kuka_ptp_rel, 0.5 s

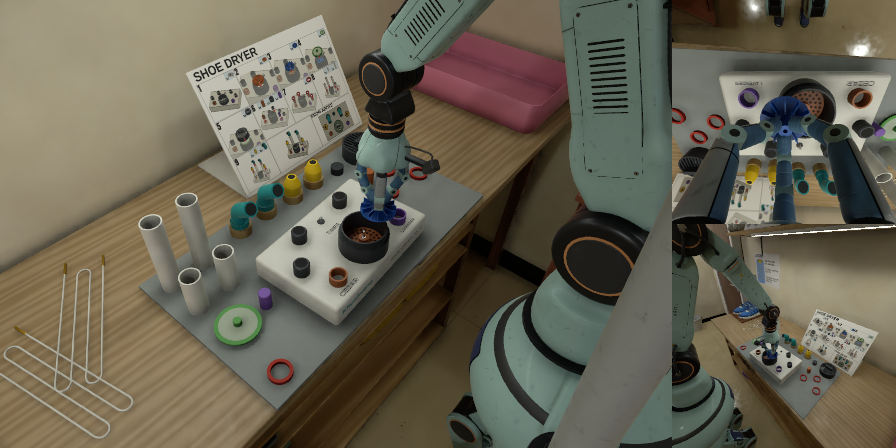R joints 7 12 128 1 34 -69, 356 -48 163, 0 -1 -100, 48 88 0, 10, tips 0 -11 146, 12 7 146, -11 7 146. Torso joints 306. Base. Camera 2 531 756, 44 -56 -70, -78 -62 1

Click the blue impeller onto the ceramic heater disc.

PTP_REL {A1 -4.66, A2 1.96, A3 0.47, A4 -0.76, A5 -2.51, A6 5.25}
GRIP(0.0)
SET_thumb({thumb_x 0.0, thumb_y -3.5, thumb_z 1.1})
SET_index({index_x 3.7, index_y 2.2, index_z 2.0})
SET_middle({middle_x -3.9, middle_y 2.9, middle_z 2.2})
